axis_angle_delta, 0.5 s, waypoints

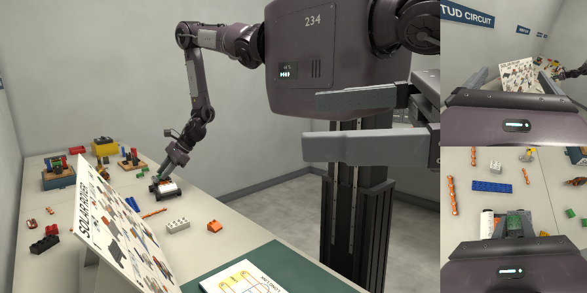R 279 -545 881, 62 -27 -74, -8 -96 27, 31. L 415 275 1189, 55 -83 -7, -81 -56 16, 110. Base. Camera 625 431 1233, -52 -82 -25, -84 55 -6

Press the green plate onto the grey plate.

right position: -0.1 -0.5 -0.3; rotation: 1.00 -0.02 -0.01 3.8; gripper: 0.0
left position: 0.0 0.1 0.0; rotation: -0.06 -1.00 -0.06 0.1
